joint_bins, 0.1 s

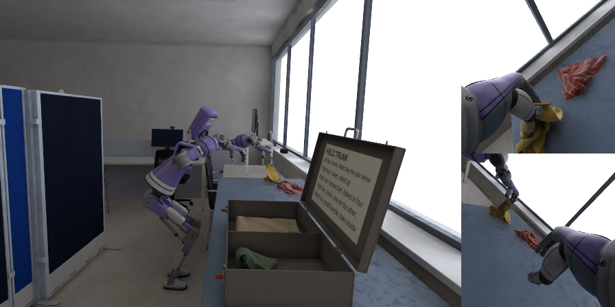R joints 111 92 -45 130 94 -63 21, 452 -277 233, 26 11 -96, 89 37 28, 45, tips 15 17 124, 21 77 125, 4 77 125, -13 77 122. L joints 133 31 -82 79 66 -67 40, 700 92 179, 14 -4 -99, -97 20 -14, 0, tips 15 -44 122, 18 -58 124, 3 -56 124, -12 -53 122. Torso joints 283. Base. Camera 350 -2322 543, 2 99 -12, 100 -2 3

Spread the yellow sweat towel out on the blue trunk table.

127 132 126 131 128 138 126 132 128 127 128 128 129 128 128 129 128 128 129 128 131 131 131 132 130 126 127 0 128 128 128 128 128 128 128 128 128 128 128 128 128 128 128 128
